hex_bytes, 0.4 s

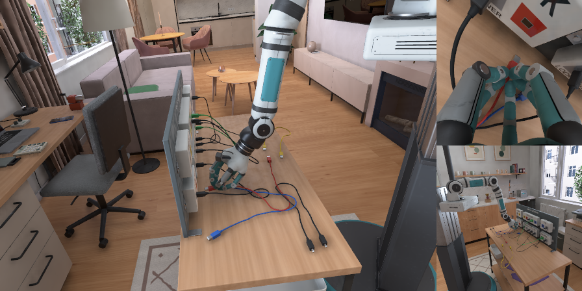R -53 554 731, -61 79 -7, 13 19 97, 10, tips 0 -14 145, 11 -4 145, 8 10 145, -6 11 146, -12 -6 145. Base. Camera 1410, -4 48 87, 100 9 0

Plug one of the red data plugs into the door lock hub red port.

8627BA7697EC8087EFFFF800800800800800800800800800800800800800800800800800800
